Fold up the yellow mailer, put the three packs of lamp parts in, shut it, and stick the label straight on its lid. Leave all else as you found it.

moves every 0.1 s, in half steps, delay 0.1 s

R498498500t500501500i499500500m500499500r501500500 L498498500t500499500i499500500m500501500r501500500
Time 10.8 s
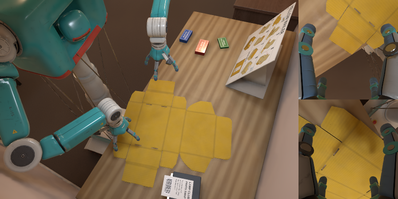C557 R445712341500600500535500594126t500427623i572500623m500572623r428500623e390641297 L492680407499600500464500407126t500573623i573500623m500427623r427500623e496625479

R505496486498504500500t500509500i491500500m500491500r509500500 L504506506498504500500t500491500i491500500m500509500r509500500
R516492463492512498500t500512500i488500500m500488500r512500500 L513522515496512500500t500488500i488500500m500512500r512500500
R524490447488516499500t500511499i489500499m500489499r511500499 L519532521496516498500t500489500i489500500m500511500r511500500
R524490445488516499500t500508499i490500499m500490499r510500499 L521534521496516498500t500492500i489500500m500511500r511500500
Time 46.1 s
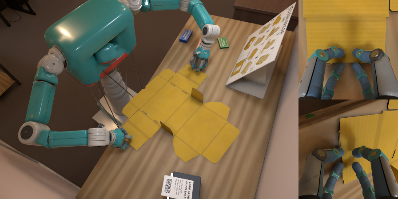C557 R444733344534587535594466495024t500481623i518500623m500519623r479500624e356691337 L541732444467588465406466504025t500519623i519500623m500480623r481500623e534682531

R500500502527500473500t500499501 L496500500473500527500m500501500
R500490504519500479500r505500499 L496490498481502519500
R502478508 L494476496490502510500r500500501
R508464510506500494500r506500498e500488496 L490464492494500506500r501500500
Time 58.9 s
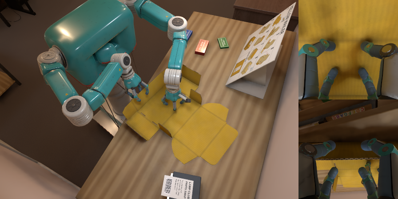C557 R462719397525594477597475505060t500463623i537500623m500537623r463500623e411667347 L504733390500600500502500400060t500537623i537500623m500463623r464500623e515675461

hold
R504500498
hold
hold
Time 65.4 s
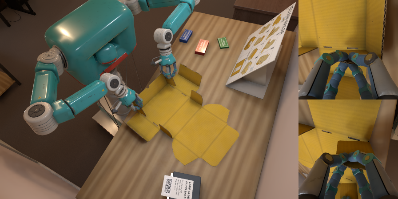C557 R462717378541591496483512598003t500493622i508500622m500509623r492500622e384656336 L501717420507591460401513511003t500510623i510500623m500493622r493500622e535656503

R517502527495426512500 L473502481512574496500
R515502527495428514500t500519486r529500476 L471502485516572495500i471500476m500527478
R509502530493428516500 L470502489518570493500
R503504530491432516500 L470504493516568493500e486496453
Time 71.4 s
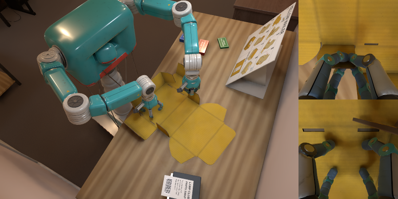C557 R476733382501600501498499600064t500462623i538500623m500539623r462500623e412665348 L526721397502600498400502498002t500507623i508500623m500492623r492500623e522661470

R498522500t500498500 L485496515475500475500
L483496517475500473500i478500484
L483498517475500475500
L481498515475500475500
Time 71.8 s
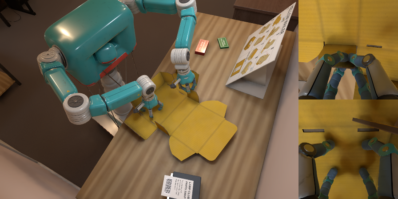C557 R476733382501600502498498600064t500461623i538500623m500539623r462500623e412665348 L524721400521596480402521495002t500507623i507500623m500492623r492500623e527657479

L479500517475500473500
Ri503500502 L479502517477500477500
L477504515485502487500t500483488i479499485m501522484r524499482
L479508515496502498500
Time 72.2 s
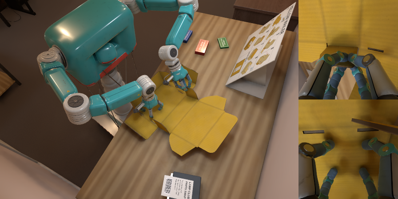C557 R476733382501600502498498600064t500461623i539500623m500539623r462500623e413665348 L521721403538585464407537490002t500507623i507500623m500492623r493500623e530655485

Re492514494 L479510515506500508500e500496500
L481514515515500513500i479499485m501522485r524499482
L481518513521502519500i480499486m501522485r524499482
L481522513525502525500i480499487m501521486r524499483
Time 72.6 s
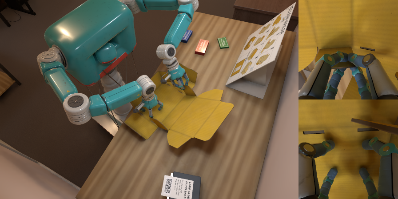C557 R476733382501600502498498600064t500461623i539500623m500539623r462500623e412665348 L517722406534589468406533491002t500507623i507500622m500492622r493500623e530654486

Ri502500503 L483526513525502527500i481499487m501521486r524499483
L483530513525502527500i481499488m501521486r524499483
L486532509525502525500t501482488i481499488m502522486r524499483
L488530506523502523500i482499488m502521486r524499483
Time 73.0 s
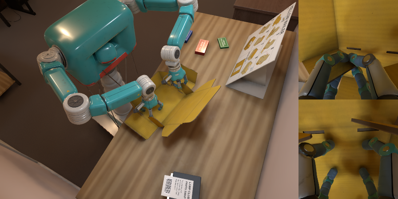C557 R476733382501600502498498600064t500461623i539500623m500539623r462500623e412665348 L514725409518597483402518496002t500507623i507500622m500492622r493500623e529655484

L492528504519502519500i482499488m502521486r524499483
L492528500513496515500i482499488m502522485r524499482
L490524488506480510500i482499489m502522486r524499483
Ri503500503 L487522481502470508500t501482487i482499489m502522486r524499482
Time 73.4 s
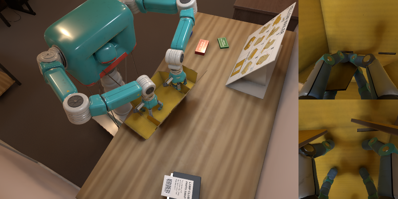C557 R475733382501600502498499600064t500461623i538500623m500539623r462500623e412665348 L512728409508599492401508493003t500507623i507500622m500491622r493500623e529658482

L487522475500466506500t501481487i483499489m502522486r524499482
L487524471498464506500t500483489i479500485m500523484r524500483
L489524468498464506500
Rt500500501i504500503 L491524474498472506500
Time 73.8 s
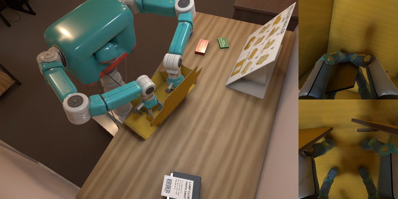C557 R475733382501600501498499600065t500460623i538500623m500539623r462500623e412665348 L510730405509599494406506466004t500508623i507500622m500490622r493500623e526660477

Rt500501500 L495524484498486506500
L498522490
hold
Rt500501500 Li481500487m500524485
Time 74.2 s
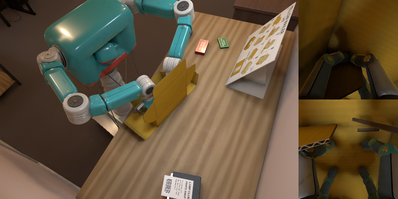C557 R475733382501600501498499600065t500461623i538500623m500539623r462500623e412665348 L509732403508599493410504456005t500508623i506500621m500490622r493500623e525662474

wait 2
R500492500i504500502 L498518496
R498462500t500505499i497500501m500496500r504500500 L498522496
R496426498t500513500i486500499m500488500r512500500 Li480500486
R490408496502504498500
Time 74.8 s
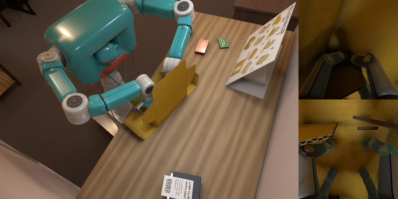C557 R475730382501600502498498600062t500462623i540500625m500538623r462500623e412663347 L509732402508599493410504456004t500508623i506500621m500490622r493500623e525662474

R486412491504528500500t500512500i486500499m500488500r512500500
R479426483508554502500t500506500i493500499m500495500r505500500e467458487
R469446469510568502500t500504500i495500499m500495500r505500500e453466480
R458466454510574502500t500504499i494500498m500495499r505500499e437478473
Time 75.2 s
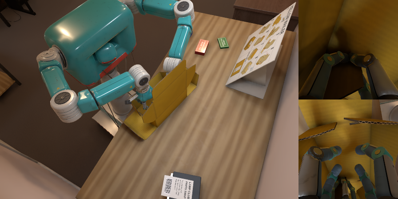C557 R472712380503600504518495598035t500477623i524500624m500525623r475500623e406653345 L509732402508599493410504456004t500508623i506500621m500490622r493500623e525662474

R454482446510578504500t500510496i485500494m500485495r514500495e429488471
R454486444512580503500t500502499i497500499m500497499r503500499e429490475
R452492444512578503500t500497501i504500501m500502501r498500501e425494477
R450496442510578504500i507500503e425496481
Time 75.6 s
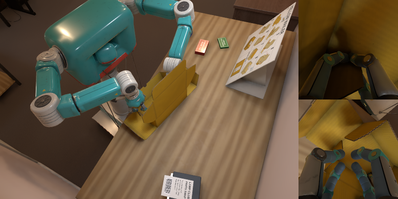C557 R462707370505599510569489571019t500484621i515500620m500516621r484500621e392650339 L509732402508599493410504456004t500508623i506500621m500490622r493500623e525662474

R452500442510580502500e423496485
R454506444510576502500e427500489
R462524452508558502500e444506492
R472540463506538502500
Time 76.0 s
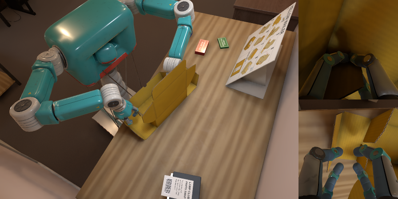C557 R452707357511599512597487520029t500479623i521500623m500521623r479500623e375649335 L509732402508599493410504456004t500508623i506500621m500490622r493500623e525662474

R485530479502520502500
hold
hold
hold
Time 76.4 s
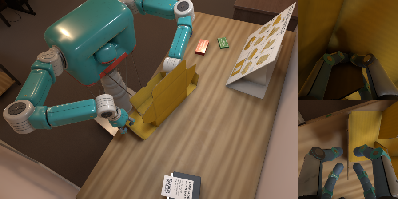C557 R448712352512598512599487501030t500478623i521500623m500521623r479500623e370651335 L509732402508599493410504456004t500508623i506500621m500490622r493500623e525662474

hold
hold
R502500498
R502502498
R502502498
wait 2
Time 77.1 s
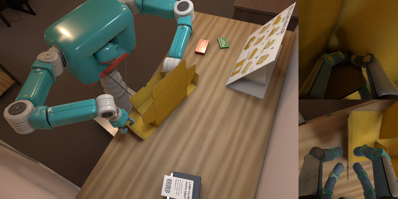C557 R448713352512598512599487502030t500478623i521500623m500521623r479500623e370651334 L509732402508599493410504456004t500508623i506500621m500490622r493500623e525662474

R502500494
R504502492502500500500i499500500
R506516496t500504499i494500498m500494498r505500498
R506530502t500503500i497500500m500497500r502500500
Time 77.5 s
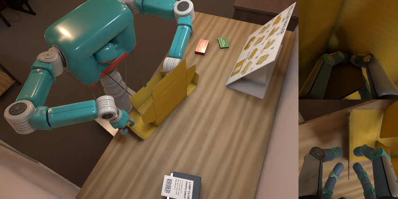C557 R449713351512598513599487502029t500478623i521500623m500521623r479500623e371651334 L509732402508599493410504456004t500508623i506500621m500490622r493500623e525662474

R506538504t500504501i496500501m500496501r503500501
R504536504t500504501i497500501m500497501r502500501
R504522502t500505500i496500500m500496500r504500500
Rt500506500i494500500m500495500r505500500
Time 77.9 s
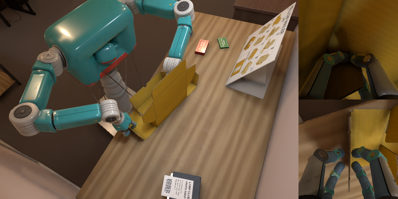C557 R449721352512598513599488502020t500484624i516500623m500517623r482500623e372655334 L509732402508599493410504456004t500508623i506500621m500490622r493500623e525662474

Rt500506500i495500500m500495500r505500500
Rt500505500i495500500m500495500r504500500
R500500498t500506500i494500500m500495500r505500500
R502498500t500506500i494500500m500495500r505500500
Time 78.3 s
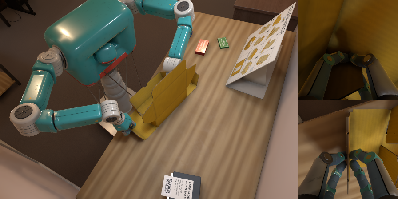C557 R450721352512598513599487502008t500490624i511500624m500512623r487500623e373655334 L509732402508599493410504456004t500508623i506500621m500490622r493500623e525662474

R510488510496500502500t500500499i499500499m500498500r505500500
R521476519492500508500m500500499r505500500
R529466527485500517500t500506497i493500497m500494497r503500498
R533460533479500521500t500512495i485500493m500487493r510500494e583464523
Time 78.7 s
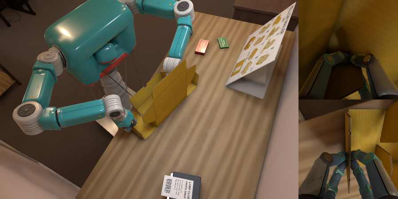C557 R452718355508599509600492502007t500490624i511500624m500511624r491500624e376654334 L509732402508599493410504456004t500508623i506500621m500490622r493500623e525662474

R538458536475500525500t500516492i479500488m500480488r516500489e593460532 L498522500
R540460540475500525500t500516491i477500486m500479487r519500487e598466540
R540466540479500521500e586476540
R540472538485500515500e570480539
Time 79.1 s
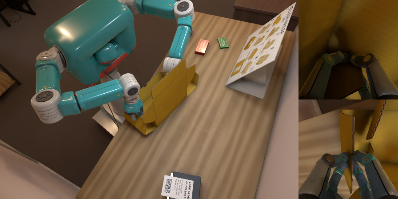C557 R459710363490599490599510502003t500493624i509500624m500509623r491500623e395646341 L509733402508599493410504456004t500507623i506500621m500490622r493500623e525662474

R538478536r520500487e553484534
R535480535e537492524
R533484535
R531492531t500512494i482500489m500483490r515500491
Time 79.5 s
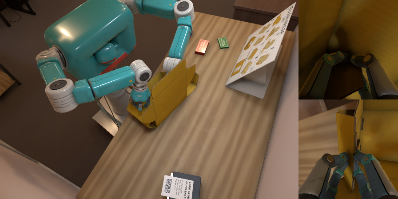C557 R466704370485597484599516501004t500493624i510500625m500510624r491500623e408642349 L509733402508599493410504456004t500507623i506500621m500490622r493500623e525662474

R508500508506500496500t500504498i493500497m500494497r505500497
R481504481510500492500t500499500i501500500m500501500r499500500
R466510463513500487500t500498500i502500500m500502500r498500500
R462512460515500485500t500496500i503500499m500503499r496500500
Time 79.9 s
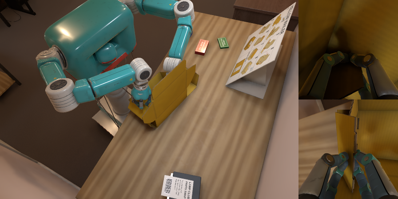C557 R466704370488598487599512501006t500492624i511500625m500512625r490500623e408643349 L509733402508599493410504456004t500507623i506500621m500490622r493500623e525662474

R462512458517500483500t500496500i504500499m500504499r495500500
R460514458519500481500t500487499i512500498m500511498r488500500
R464516461521500479500t500481499i518500498m500517499r481500500e415520468
R473512469521500479500t500476499i523500499m500523500r476500500e421518475
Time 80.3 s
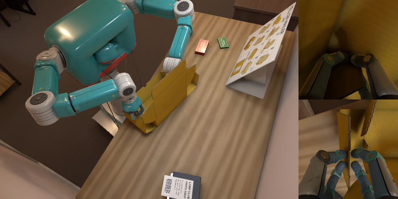C557 R458707362501600500600499502022t500483623i518500624m500518623r483500623e391646339 L509733402508599493410504456004t500507623i506500621m500490622r493500623e525662474

R487486483521498481500t500475500i525500500m500526500r473500500e437510485
R498460496519498481500t500480500i522500500m500522500r478500500e458498494
R504448502519500483500r487500500e466492497
R500452502519500483500m500507500r494500500
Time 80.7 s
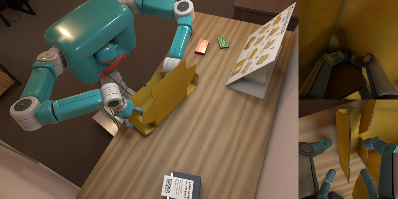C557 R456703359516598516599484502077t500454623i545500623m500545623r455500623e378648336 L509733402508599493410504456004t500507623i506500621m500490622r493500623e525662474

R478476503519500481500t500498500i503500500
R452502504521500479500
R440514502523500479500
R442518500521500479500
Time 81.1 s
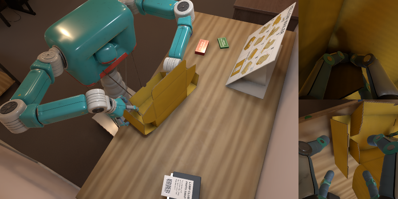C557 R449699360529591531595470498085t500451623i549500623m500549623r451500623e365649335 L509733402508599493410504456004t500507623i506500621m500490622r493500623e525662474

R448526496521500479500
R454536492523500479500
R463546486523500479500
R473552483521500479500
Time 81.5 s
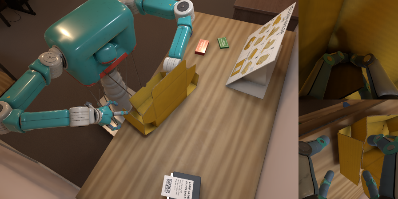C557 R439705360543578545589456491085t500451623i549500623m500549623r451500623e345654337 L509733402508599493410504456004t500507623i506500621m500490622r493500623e525662474

R483558485521500479500
R494560490521500479500
R504560500521498479500
R510554508519498481500e510548494
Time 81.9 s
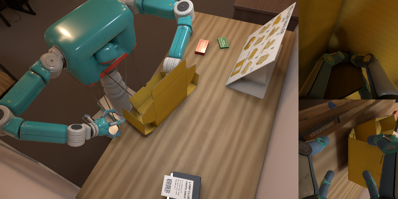C557 R436717358554562557581444483085t500451623i549500623m500549623r451500623e338661338 L509733402508599493410504456004t500507623i506500621m500490622r493500623e525662474

R510532506511500488500
R504510502
R502500500
hold
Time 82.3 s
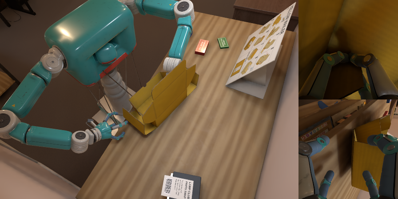C557 R437723359559553561577440479085t500451623i549500623m500549623r451500623e339668337 L509733402508599493410504456004t500507623i506500621m500490622r493500623e525662474

hold
Re494516502
R500498500502500500500e488530504
Re492534504
Re494534504
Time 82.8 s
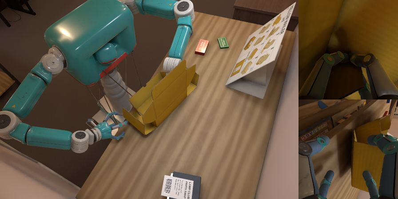C557 R437723360559553561577440479085t500451623i549500623m500549623r451500623e338671338 L509733402508599493410504456004t500507623i506500621m500490622r493500623e525662474

Re492540506
Re492544508
Re492546510
R502500500e496546510
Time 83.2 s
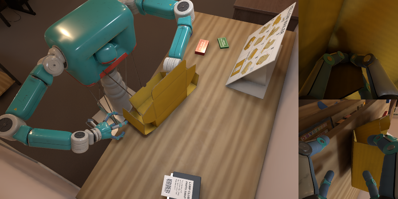C557 R437723359559553562577440478085t500451623i549500623m500549623r451500623e336680339 L509733402508599493410504456004t500507623i506500621m500490622r493500623e525662474

Re500548510
Re498540510
R500500498
hold
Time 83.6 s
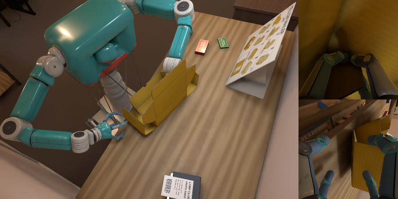C557 R438723360559553561577440478085t500451623i549500623m500549623r451500623e336689341 L509733402508599493410504456004t500507623i506500621m500490622r493500623e525662474

hold
R511496516t500495500i505500500m500505500r494500500
R521496531t500492500i507500500m500508500r492500500
R526496539500498500500
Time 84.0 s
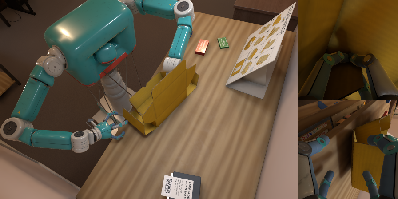C557 R438723361559553561577440478087t500450623i550500623m500550623r450500624e336690341 L509733402508599493410504456004t500507623i506500621m500490622r493500623e525662474

R526496537498498500500
R523498533490500494500
R523500529480500491500i501500500
R523498525475500487500
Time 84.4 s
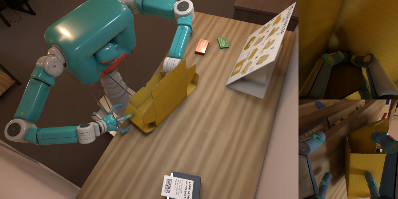C557 R443723369559554560576438481100t500443623i556500623m500557623r444500624e339691340 L509733402508599493410504456004t500507623i506500621m500490622r493500623e525662474

R523498523473502487500
R515498521467504485500
R509500520461504486500
R507500520464506494500
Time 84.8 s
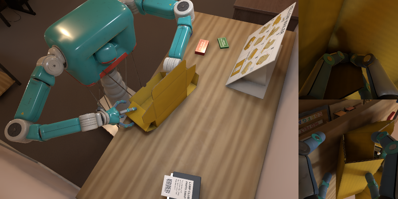C557 R448723374566559547569427494101t500443623i556500623m500557623r444500623e341689339 L509733402508599493410504456004t500507623i506500621m500490622r493500623e525662474

R509500518468510501500
R509502518470510503500m500499500
R509502516470510503500t500502500i498500500m500495500r502500500
R514500509476508499500t500508500i490500500m500488501r509500500
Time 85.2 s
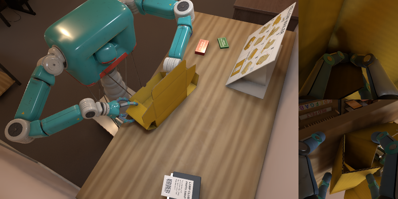C557 R449723378570566527567426509103t500443623i556500623m500560623r444500623e344687338 L509733402508599493410504456004t500507623i506500621m500490622r493500623e525662474

R518496503486504495500
R520496495494500492500t500506500i492500500m500489501r508500500
R522494491500496488500
R524492491503492486500t500504500i494500500m500491500r505500500
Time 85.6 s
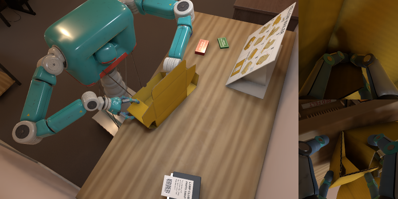C557 R452722379573566516564425516089t500451623i549500623m500553623r452500623e349692338 L509733402508599493410504456004t500507623i506500621m500490622r493500623e525662474

R526492493505490488500t500506500i492500500m500492500r506500500
R526494495508490490500t500508499i490500499m500490499r509500499
R528492497508492492500t500497500i504500500m500503500r495500500
R528492503i507500500r492500500
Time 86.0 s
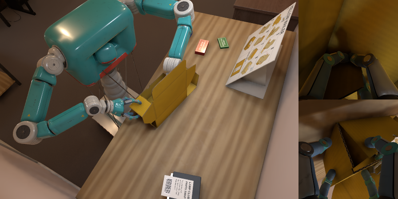C557 R457721378578559523556419516073t500457623i543500623m500543623r458500623e349692338 L509733402508599493410504456004t500507623i506500621m500490622r493500623e525662474

R526492509500500500500t500496500i506500500m500504500r493500500
R521496515495508514500i502500500r497500500
R515500517489516526500t500504500i501500500m500497500r504500501
R511500520486520537500t500505500i493500500m500494500r509500501
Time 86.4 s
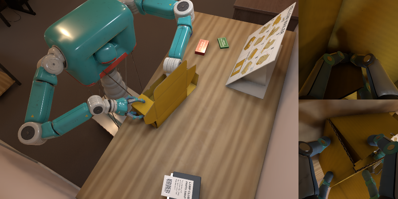C557 R461720379576561522559420515080t500453623i549500623m500547623r448500623e355694338 L509732402508599493410504456004t500508623i506500621m500490622r493500623e525662474

R505500518486522545500t500507499i489500499m500491499r513500500
R503500516486524553500i488500500
R502504512488522555500i493500500m500495500
R500506508490516554500t500503500
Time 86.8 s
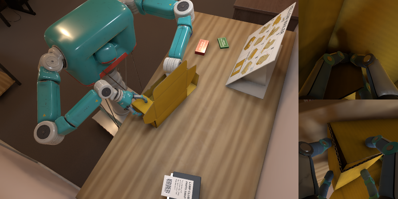C557 R462720382556583503582444512071t500457623i544500623m500542623r453500623e376691337 L509732402508599493410504456004t500507623i506500621m500490622r493500623e525662474

R498510506494514554500r505500500
R494512506494510544500m500496500
R492514504493506532500t500507500i491500499m500491499r509500499
R490512500495504522500r509500499
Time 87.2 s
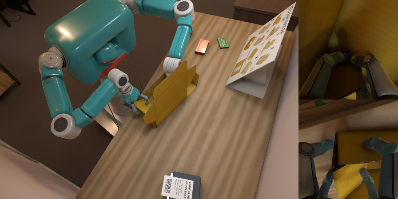C557 R460723383523597493597478505067t500460623i541500623m500541623r458500623e395685340 L509732402508599493410504456004t500508623i506500621m500490622r493500623e525662474

R490510498499502516500m500491499
R488514499
R486516499
R488514500
